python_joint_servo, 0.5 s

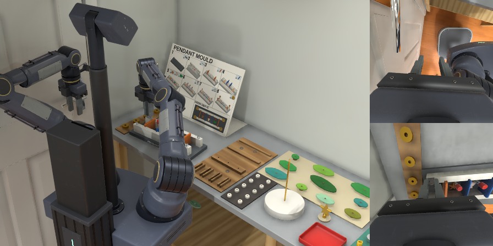R joints -39 87 32 21 -46 91 57, 513 242 69, 0 0 -100, -9 -100 0, 14. L joints -21 -37 -20 125 -32 91 -1, 183 342 213, 0 0 -100, -9 -100 0, 40. Torso joints 476. Camera -1077 -991 1236, 71 47 -52, 55 -84 0
right.servo_j([-0.687, 1.522, 0.555, 0.371, -0.798, 1.582, 1.001])
right.gripper.move(0.014)
left.servo_j([-0.366, -0.646, -0.357, 2.188, -0.563, 1.594, -0.014])
left.gripper.move(0.040)
torso.move(0.476)

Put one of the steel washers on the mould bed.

right.servo_j([-0.682, 1.523, 0.554, 0.384, -0.798, 1.570, 1.006])
right.gripper.move(0.000)
